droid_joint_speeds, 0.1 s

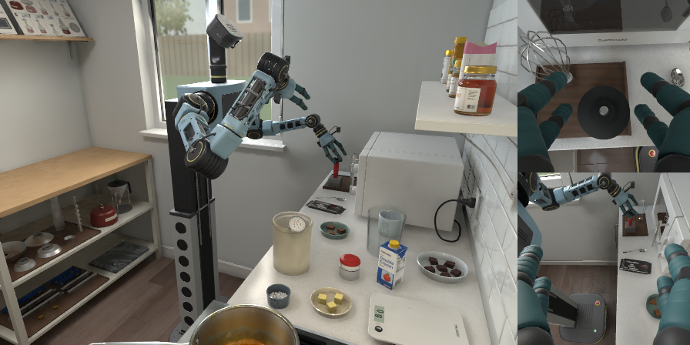R joints 54 46 -15 116 124 -90 71, 364 -106 501, -11 87 -48, 99 6 -12, 112, tips 19 -66 131, 19 66 131, -19 66 131, -19 -66 131. L joints -24 40 29 117 -128 64 -97, 454 446 156, 64 -5 -76, -7 -100 0, 69, tips 19 43 131, 19 -42 131, -19 -42 131, -19 41 131. Torso joints 887. Base. Camera 738 -1212 650, -37 87 -33, 92 39 -1

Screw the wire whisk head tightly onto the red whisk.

[0.00, 0.00, 0.00, 0.00, 0.00, 0.00, 0.00, 0.00, 0.000, 0.000, 0.000, 0.000, 0.000, 0.000, 0.000, 0.000, 0.000, 0.000, 0.000, 0.000, 0.19, 0.01, 0.12, 0.10, 0.05, 0.44, 0.61, 0.38, 0.000, 0.000, 0.000, 0.000, 0.000, 0.000, 0.000, 0.000, 0.000, 0.000, 0.000, 0.000, 0.000, 0.000, 0.000, 0.00]
